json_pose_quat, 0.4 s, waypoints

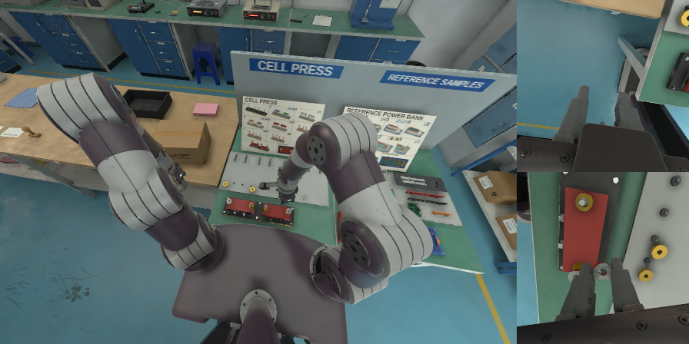R 317 -45 936, 1 -2 -100, 94 34 1, 23. L 281 393 992, 0 0 -100, -3 -100 0, 35. Base. Camera 9 13 1639, 52 9 -85, 16 -99 0
{"right": {"position": [0.317, -0.045, 0.936], "rotation": [0.011, 0.575, 0.818, -0.004], "gripper": 0.023}, "left": {"position": [0.281, 0.393, 0.992], "rotation": [0.002, -1.000, 0.013, -0.001], "gripper": 0.035}, "base": [0.000, 0.000, 0.000]}

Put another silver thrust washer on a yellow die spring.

{"right": {"position": [0.289, 0.010, 0.932], "rotation": [0.003, 0.575, 0.818, 0.000], "gripper": 0.019}}
